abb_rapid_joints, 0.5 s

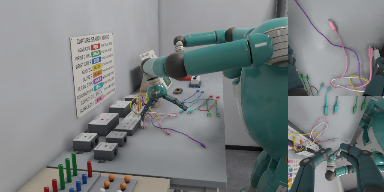R joints 51 87 -43 91 -40 80 21, 409 -311 1001, -11 74 -67, -97 7 24, 19, tips 0 -19 145, 12 18 146, -12 17 147. L joints 88 19 -74 65 -85 91 62, 448 -26 861, -27 0 -96, 96 0 -27, 126, tips 0 102 126, 12 -102 129, -12 -102 128. Torso joints 477. Base. Camera 208 1260 1275, 24 -94 -24, -97 -24 -3
T_ROB_R: MoveAbsJ [50.6,87.1,-43.3,91.5,-40.4,80.4,21.1], vmax, fine, tool0;
T_ROB_R: g_MoveTo 19.2;
T_ROB_R: Set_thumb [0.0,-18.5,145.4];
T_ROB_R: Set_index [11.5,18.1,146.3];
T_ROB_R: Set_middle [-11.5,17.4,146.8];
T_ROB_L: MoveAbsJ [87.8,19.1,-74.2,64.5,-85.5,91.1,61.8], vmax, fine, tool0;
T_ROB_L: g_MoveTo 126.1;
T_ROB_L: Set_thumb [0.0,101.7,125.6];
T_ROB_L: Set_index [11.5,-102.1,128.7];
T_ROB_L: Set_middle [-11.5,-102.4,128.4];
Set_torso [477.2];
Set_base [0.0,0.0,0.0];

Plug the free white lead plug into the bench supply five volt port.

T_ROB_R: g_MoveTo 19.6;
T_ROB_R: Set_thumb [0.0,-19.1,145.3];
T_ROB_R: Set_index [11.5,18.1,146.1];
T_ROB_R: Set_middle [-11.5,17.7,146.7];
T_ROB_L: MoveAbsJ [87.5,18.4,-74.5,63.4,-85.8,90.7,61.3], vmax, fine, tool0;
T_ROB_L: Set_thumb [0.0,102.2,126.0];
T_ROB_L: Set_index [11.5,-101.9,128.6];
T_ROB_L: Set_middle [-11.5,-102.0,128.4];
Set_base [0.0,-0.2,0.0];
